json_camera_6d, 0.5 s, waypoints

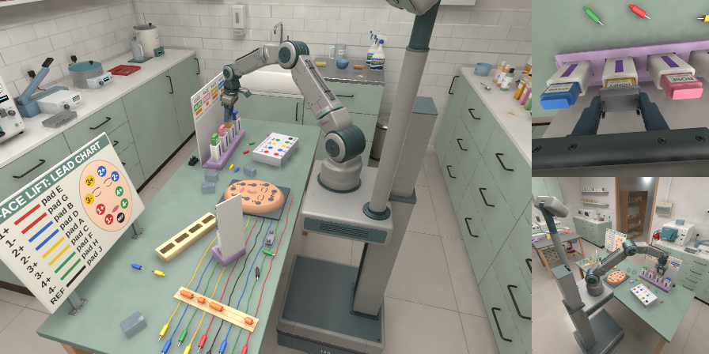R -184 -298 1564, -16 78 61, -26 56 -78, 49. Base. Camera 831, -1 -81 -58
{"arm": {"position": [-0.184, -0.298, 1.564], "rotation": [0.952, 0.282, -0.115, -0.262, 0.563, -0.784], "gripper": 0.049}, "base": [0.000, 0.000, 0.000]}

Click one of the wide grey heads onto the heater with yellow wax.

{"arm": {"position": [-0.184, -0.299, 1.564], "rotation": [0.952, 0.282, -0.115, -0.262, 0.563, -0.784], "gripper": 0.039}, "base": [0.000, 0.000, 0.000]}
